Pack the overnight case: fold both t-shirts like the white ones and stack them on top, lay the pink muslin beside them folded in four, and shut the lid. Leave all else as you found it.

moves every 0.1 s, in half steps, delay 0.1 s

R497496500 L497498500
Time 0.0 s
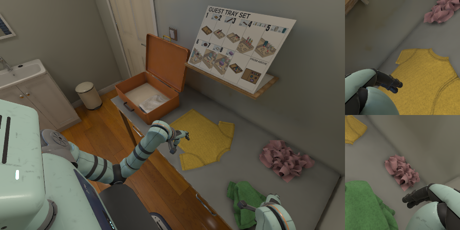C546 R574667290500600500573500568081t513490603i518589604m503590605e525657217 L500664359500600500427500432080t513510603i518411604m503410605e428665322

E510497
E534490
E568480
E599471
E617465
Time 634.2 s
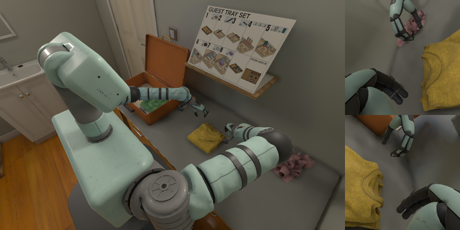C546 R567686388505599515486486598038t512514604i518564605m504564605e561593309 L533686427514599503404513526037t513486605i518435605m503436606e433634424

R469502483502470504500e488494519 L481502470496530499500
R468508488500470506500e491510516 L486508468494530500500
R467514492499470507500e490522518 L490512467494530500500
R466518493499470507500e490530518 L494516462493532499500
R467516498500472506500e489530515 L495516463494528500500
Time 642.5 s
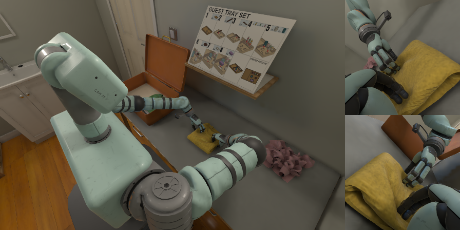C546 R552705385490598516445481582020t513527603i518557604m504561604e554612316 L528704411514598488425519564031t513481604i517439605m503436605e440643414

R499502499506502503500t502516492i500481493 L498500496497500495500t504472486i499522491m500515496
R499502499504500504500t503518490i500479492m500490497 L498500496497500495500t503482490i499520492m500512497
R497502500504500504500m500489497 L500502497496500496500t503482490i500520492m501511497
R496502502506500503500t504521488i501477490m501489497 L500502497496498496500t504481489i502521491m501511497
R496504502506500503500t505522487m501488496 L500502497t504480488i502522490m501511496
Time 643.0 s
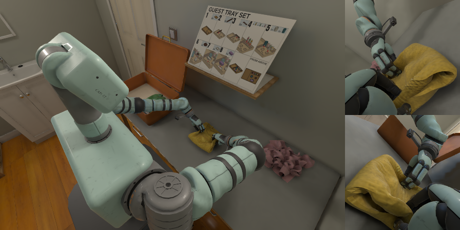C546 R551705387486596522447474580002t512538599i513553604m503553603e554616314 L529704410520597483427526563001t513461599i514448603m503447603e440645412

R496504502504500504500t505523486i503476489m501488496 L501502496497500497500t504479488i503523490m500512496
R496504502504500504500i502476489 L501502496496500496500
R494504500504500504500t504524486 L501502496497500495500t503478487i499524489
R493504502503500503500i500475488m501488495 L501502496497500495500t504477486m501512495
R495504503503500503500t504525485m501487495 L501502496497500497500i500525488
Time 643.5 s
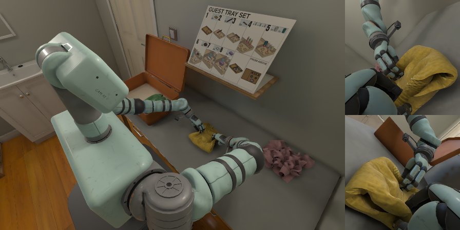C546 R551705387483595526448468579001t514538600i517552605m503552604e554618313 L530704409523595480427531562000t514461599i516448604m503449604e440646411

Ri499474488 Lt503476486
Rt503526484 Lm500512495
Ri498474487m499487494 L498502496500500500500
Rm499486494 Lt503475485i498526487m500513494
hold
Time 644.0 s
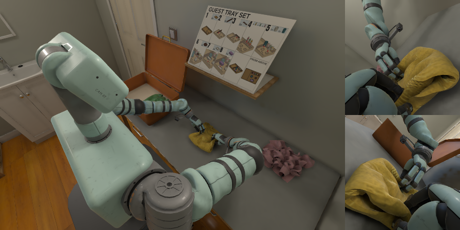C546 R551705388482594528448467579001t515538601i518551605m503551605e554619313 L530704409525594479428533561000t515461600i518448605m502449605e440647410

Rt503527483
Ri498474486 Lt503475484
hold
Lm502513494
hold
hold
L499504499
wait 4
R496500499499500499500 L499496499
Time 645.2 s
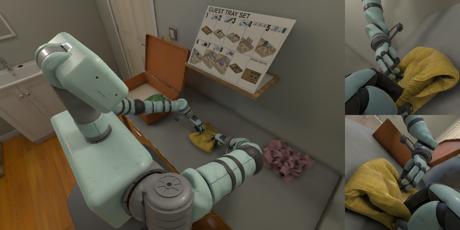C546 R551705388482594528448467579001t515538601i518551605m503551605e554619313 L530704409525594479428533561000t515461600i518448605m505449605e441647410

R496492499 L499490499501500501500
R496484499496500499500 L499484499502500504500
R496476499496500499500m501486493 L499476499502500504500
R497472497496500496500i498473486 L497470497503500503500
R497470497496500496500 L497470497504502504500
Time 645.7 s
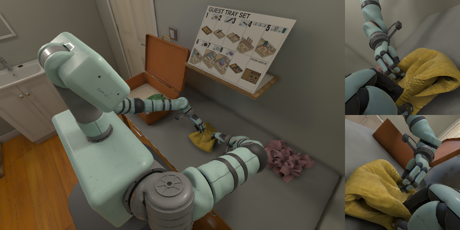C546 R551702388483595526448469579001t515538601i518551605m503551605e556614313 L530701409523595480427531561000t515461600i518448605m505449605e439646412

R499470499496500499500t503528483 L500470497
R499472499496500499500 L499472499503500503500e500482518
R499472499497500497500 L499474499504500504500
R499474499497500497500m500485493 L499474499
R499478499496498499500 L499476499501500501500
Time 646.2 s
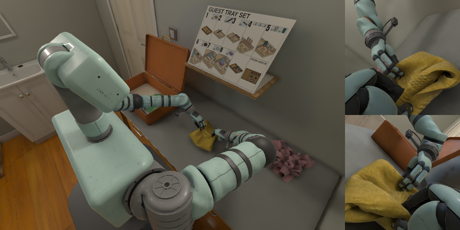C546 R551695388486596522447474581001t515538601i518552606m504551605e558606313 L530694409519597483427526563000t515461600i518448605m505449605e437642417

R499484499t503528482i498472486 L499482499500500503500t503474484
R499490499499500499500m499485492
Rt503529481 Li498527487
Ri498472485 Lm499514493
Rm500484492 Lt503474483
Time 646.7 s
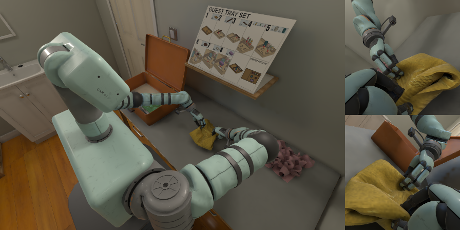C546 R551692388487597520446476581001t515537602i518551606m503550606e558602313 L530691409518597483426524563000t515461601i518448606m505449605e437640418

Lt503473483i498528486m500514493
Rt504530481
Ri498471485 Lt503472482
Li498528485m502514493
hold
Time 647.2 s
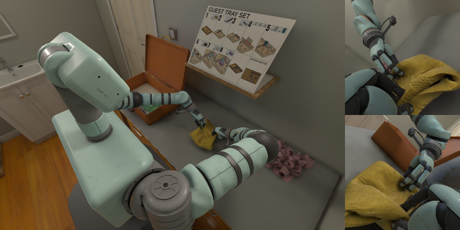C546 R551692388487597520446476581000t514537602i518551606m500549605e558602313 L530691409518597483426524563000t515461601i518448606m502450605e437640418

Rt504531480
hold
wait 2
R494482497501500499500 L496484496504500498500
R493468496503500494500 L493470496505500497500
R490454496502500491500 L489456498507500495500
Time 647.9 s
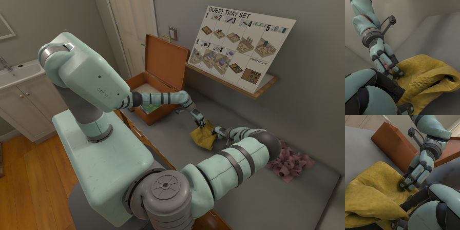C546 R550690388488597520446476581000t515537602i518551606m500549606e559601313 L530689409519597485426524563000t515461601i518448606m504450605e436640419

R487446496502500491500 L487446496508500494500
R486442495502502491500 L486444495510500495500
R484442497502502489500 L486444495510500495500
R484442497504500490500 L486444495508498494500
R483442495502500491500 L486444495507500493500
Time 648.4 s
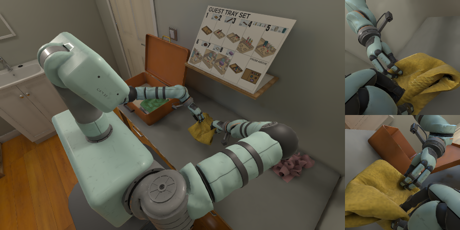C546 R547676387498597523444480581000t515537602i518551606m500549606e561587309 L527676408524597494427522565000t515461601i518448606m504450605e429634425

R483444495503500494500 L483444495505500494500
R483444495504500496500 L481446497504500496500
R480444495505500494500 L483446495504500496500
R480444495505500494500 L481444494505500494500
R478446494504498496500 L478444494505502494500
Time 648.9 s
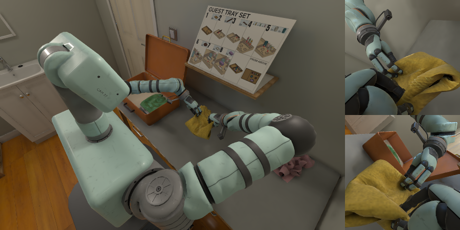C546 R543661387504596526443480580000t515537602i518551606m500549606e562575304 L522661408529596499428522566000t515461601i518448606m504450605e423628430

R478448494504498496500 L479448497504502496500
R483458495 L483458498503500497500
R487470496504500498500 L489470498
R494484497 L494484497501500499500
R498494496500500500500
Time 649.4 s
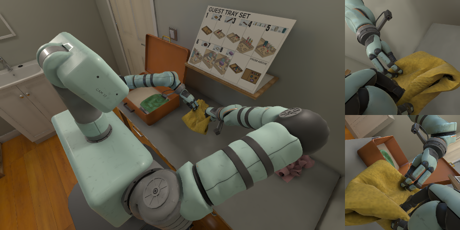C546 R538650386507595530442479579000t515537602i518551606m500549606e561567300 L518650408532595502429523567000t515461601i518448606m504450605e418622433

hold
hold
hold
hold
hold
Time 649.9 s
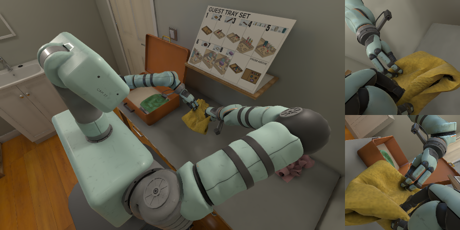C546 R538650386507595529442480579000t515537602i518551606m500549606e561566300 L518650407532595502429523567000t515461601i518448606m504450605e417622433

hold
B500503500
R499498499 B500510500
B501519500
B501529500
L491498508 B501538500
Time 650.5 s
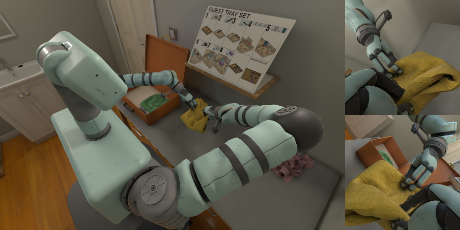C546 R535650389506595530442479579000t515537602i518551606m500549606e558566303 L515650411532595502429522567000t515461601i518448606m504450605e415622436

B502545499
B502552499
B502558500
B502563500
B502566500
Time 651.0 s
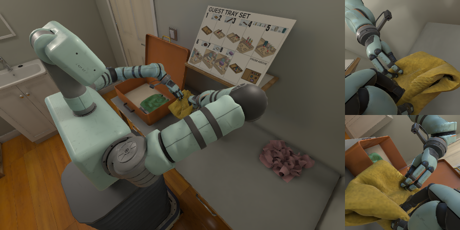C546 R515650414507595530442479579000t515537602i518551606m500549606e537566329 L495650436532595502429523567000t515461601i518448606m504450605e394622462

B502567499
B502568499
B502567500
B503564500
B503559500
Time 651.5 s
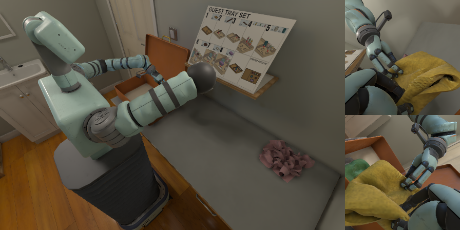C546 R493650440507595529442480579000t515537602i518551606m500549606e517566351 L473650462532595502429523567000t515461601i518448606m504450605e375622485

B502554500
B501548499
B501541499
B501532500
B501523500
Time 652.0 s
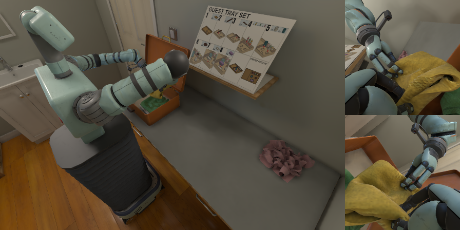C546 R476650461507595529443480579000t515537602i518551606m500549606e499566373 L456650483533595502430523567000t515461601i518448606m504450605e357622507

B500514500
hold
hold
B500500500
hold
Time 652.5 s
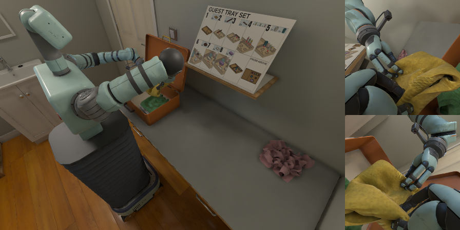C546 R473650464507595530443479579000t515537602i518551606m500549606e495566378 L453650485532595502430523567000t515461601i518448606m504450605e352622512

hold
hold
hold
hold
hold
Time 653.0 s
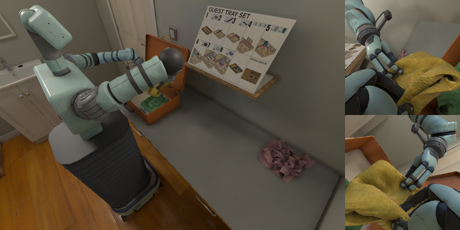C546 R472650465507595529443480579000t515537602i518551606m500549606e495566379 L453650486532595502430523567000t515461601i518448606m504450605e352622512

hold
hold
hold
R497506497 L497506497
R496518496499502499500 L497518497
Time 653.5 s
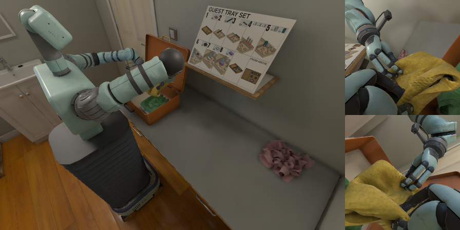C546 R473651464507595529443480579000t515537602i518551606m500549606e495567379 L453651486532595502430523567000t515461601i518448606m504450605e352622512

R493528496497502497500 L496528499501502501500
R491534495497502497500 L494534498
R491538495497502497500 L494538495501502501500
R491540495497502497500 L494538495501502501500
R491538495497502497500 L493538496501502501500
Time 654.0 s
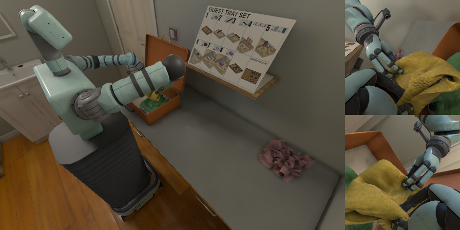C546 R471661464510596526444484581000t515537602i518551606m500549606e496575381 L452661486531595502431521569000t515461601i518448606m504450605e351627510

R493538493497502497500 L493538496500502503500
R494538495497502500500 L496538496
R494538495495502503500 L497538495497500503500
R495538493495500503500 L497538495496500504500
R497540495496500504500 L496538496495500506500
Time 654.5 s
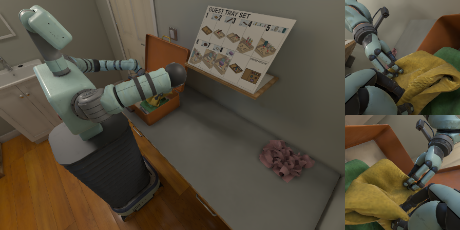C546 R469673463509597522445487582000t515537602i518551606m500549606e497584384 L450673485528596500431521569000t515461601i518448606m504450605e351633507

R494540495495500509500 L494538495493500507500
R493536493492500509500i498471484 L493538493494500510500
R492534491489500512500 L491536492491500513500
R488534489487500515500 L490532491487500515500
R490526491488500513500 L490526491489500512500
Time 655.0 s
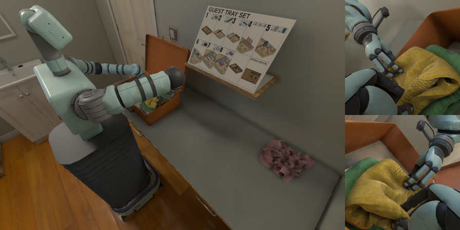C546 R467683461500599514446488583000t514537602i518551606m500549606e495589387 L449683484519598493429519567000t515462601i518448606m504450605e353636505

R493516493492500509500 L494516492492500509500
R495506493 L495506493
L497500497
hold
hold
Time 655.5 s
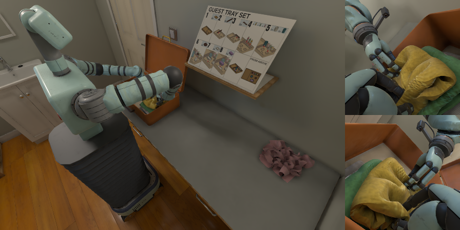C546 R466686460494599509446489584000t514537602i518551606m500549605e493590391 L447686482514598487428519567000t515462601i518448606m504450605e354637504

hold
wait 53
R499484499497502503500 L499482499497500503500
R500468500495502506500 L500468500495500506500
R499462501493500507500 L500462500493500507500
R499464501491500508500 L501462501492500509500
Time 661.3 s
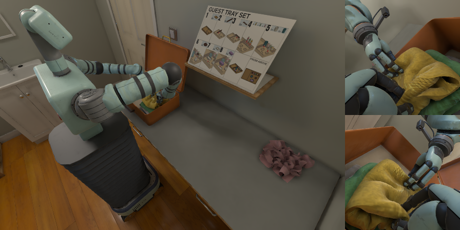C546 R466682460491599507447490584000t514537602i518551606m500548605e493586392 L447682483511598485427519566000t515462601i518448606m504450605e355635505

R499472501489500509500 L500470503491500510500
R500482500491500510500 L499482501491500510500
R499494499492500509500 L499496499492500509500
R497506495495500506500 L498508496493500507500
R495518493499500501500 L497518495499500501500
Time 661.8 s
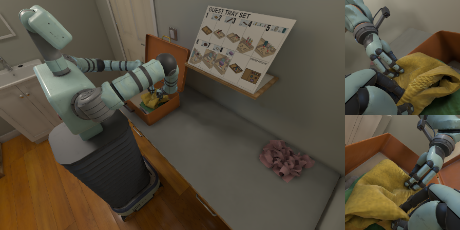C546 R466678460483599498448492585000t514537602i518551606m500548605e488579398 L447678483503597477426517565000t515462601i518448606m504450605e358631507

R497526495503500497500 L497524495504500496500
R497526497507500493500 L496526496507500493500
R497524497508500491500 L497524497509498492500
R497518497507500493500 L497518497508498494500
R498512496505500494500 L497512497505500494500
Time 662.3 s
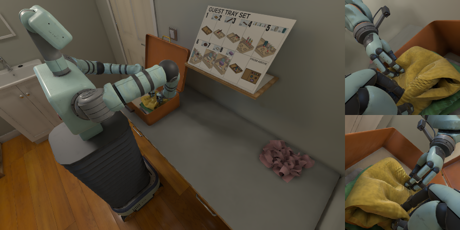C546 R465685460487599502447491585000t514537602i518551606m500548605e490586397 L447685483507598481426518565000t515462601i518448606m504450605e357635505

R500506497
hold
hold
hold
hold
L500498497
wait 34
R497498497t502525486i499476488m504489494 L499498499t502474484i498527487m500513493
R497498497500500497500t500508496i499487495m504495497 L499498499503500500500t501481490i498521490m500510495
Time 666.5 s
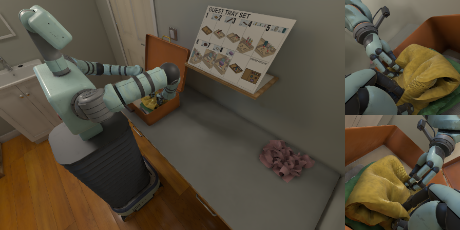C546 R465687460489599504447491584000t514537602i518551606m500548605e491588396 L447687483509598483426518565000t515462601i518448606m504450605e356637504

R500498497t498494502i500497499m503500500 L499498499504500498500t499498499i499509496m500503498
R500498497501500496500t498489502i501501499m501503499 Lt497510503i498500499m501498500
R500498497t498491502i501501499 L497496500503500500500t496511503
R500498494500500497500t498489501i501505500m501507500 L497496500503500500500t497514502i499495500m500495500
R502498494500500497500t499496500i500503500m500503500 L497496500504500498500t498509501i500497500m500497500
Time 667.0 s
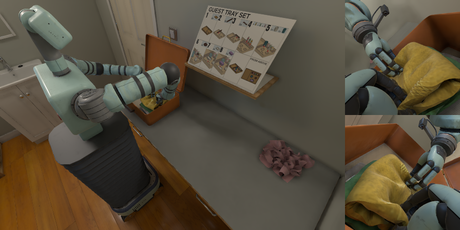C546 R465687460492600504447492584012t513527604i518551605m503551605e491588395 L446687483509598485427517566010t513471604i517449605m504449605e355636504

R501496496t500495500i500506500m500506500 L497498500t500506500i500495500m500495500
R501496496500500497500t500499500i500503500m500504500 L496498502501500499500t500501500i500497500m500498500
R502496494501500496500t500496500i500505500m500506500 L496498502501500499500t501503500i500495500m500495500
R502496494t500498500i500502500m500502501 L493496502504500498500t500502500i500497500m500497500
R502498491500500497500t500495500i500505500m500505501 L493496502t500505500i500495500m500494500
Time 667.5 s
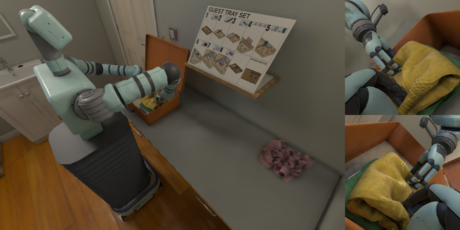C546 R466687459495600504447494584026t512521605i518558605m503559605e492587394 L445687484511599488427516566025t513479605i518442605m504442605e353636505

R504496490500500497500t500498500i500502500m500502500 L495496503503502500500t500502500i500498500m500498500
R508488488500500497500t500496500i500504500m500504500 L489492509t500506500i500494500m500495500
R513480482498500496500t500495500 L484484515t500502500i500498500m500498500
R518466476500502497500t500493500 L480474520500498500500t500505500i500496500m500496500
R522456472500506500500t500492500 L479466521501496501500
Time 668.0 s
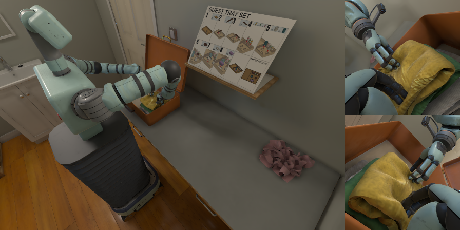C546 R468684456498600503447496585030t513521604i518563605m503563605e492584393 L442685488511599489427516567034t512484605i518437605m503437605e351635506

R522452472500508500500t500491500 L478462518503494503500
R520452475500510500500t499491500 L480458517503494503500
R518454476499510501500 L480456517503494503500
R516452479499510501500t499496500 L483454517503494503500
R515450484500510500500t500502500 L482452514501494501500
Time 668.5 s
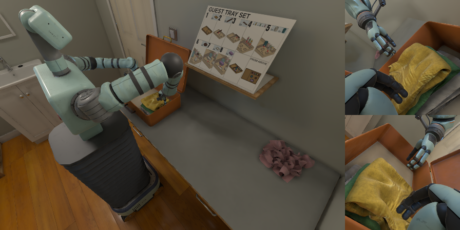C546 R473672450498600503454496589039t513512604i518563605m503563605e494573385 L437674493510599492423513563039t512487605i518435605m503435605e344628510

R512450484500510500500t500504500 L484450512500494503500
R508458488500508500500 L488456508500494503500
R505470491 L492468503501496501500
R502484494500502500500 L496484499
hold
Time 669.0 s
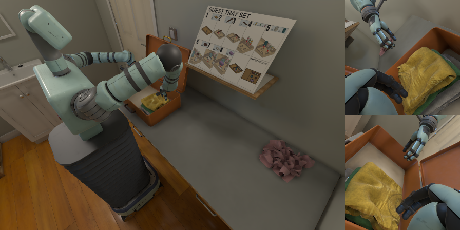C546 R476661447498600504461496592036t513515604i518563605m503563605e493562379 L433664496509599494420511559039t512487605i518435605m503435605e340619512

hold
hold
Re501506501
Re505508494
Re508512491
